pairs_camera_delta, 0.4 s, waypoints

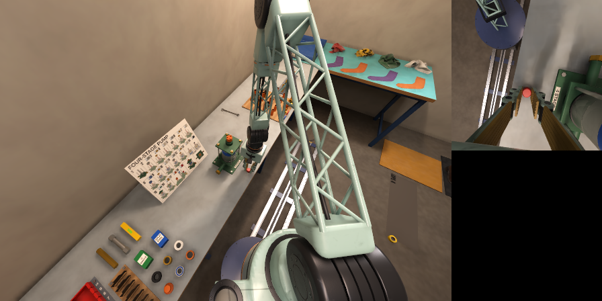R 150 117 1060, 0 58 82, -88 -39 27, 24. Base. Head -2 55. Camera 1761, 0 -58 -82

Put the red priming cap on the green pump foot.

position x=-9 y=-107 z=-115 rotation rx=+0.3 ry=-3.1 rz=-4.2 grip=-10 | base forward=+0 left=+0 turn_left=+0.0
